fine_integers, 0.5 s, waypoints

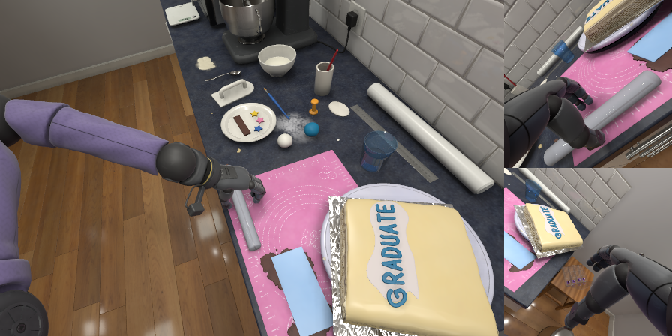R 414 11 226, 0 0 -100, 100 0 0, 83, tips 17 -11 104, 26 92 107, 7 92 107. L 431 443 29, -1 -1 -100, -100 0 1, 49, tips 17 -7 105, 26 -71 106, 7 -71 106. Camera 411 131 566, 11 59 -80, 94 -32 -11
41378,1094,22577,22225,22202,-32,8260,1666,-1082,10422,2632,9174,10657,718,9174,10657,43111,44330,2852,22109,-22204,-10,4923,1669,-664,10514,2632,-7147,10641,718,-7147,10641

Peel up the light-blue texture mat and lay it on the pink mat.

41392,1126,22543,22225,22204,-14,8260,1666,-1081,10422,2632,9174,10657,718,9174,10657,43060,44342,3733,21943,-22319,1,4732,1707,-832,10517,2632,-7161,10602,718,-7111,10602
